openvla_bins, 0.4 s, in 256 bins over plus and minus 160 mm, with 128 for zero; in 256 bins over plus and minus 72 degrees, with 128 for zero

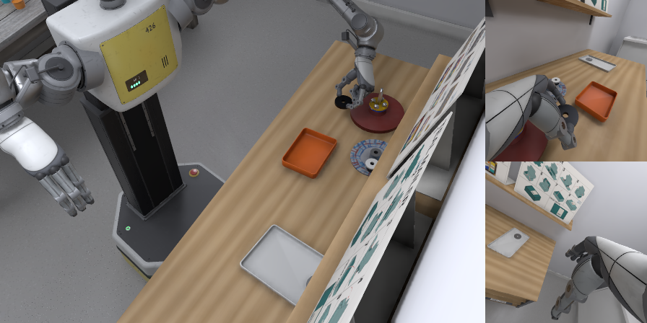R -329 40 879, 7 62 79, 73 51 -46, 104, tips 9 -10 133, 25 112 135, 7 113 135, -11 113 131. L 321 -193 1514, -53 68 50, -39 -72 57, 28, tips 15 -20 123, 17 -79 124, 7 -48 68, -11 -47 61. Base. Camera 1187, -7 -62 -78

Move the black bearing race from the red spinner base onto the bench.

128 128 128 128 128 128 255 128 128 128 128 128 128 128 128 128 128 128 128 112 155 156 129 138 140 31 128 128 128 128 128 128 128 128 128 128 128 128 128 128 128
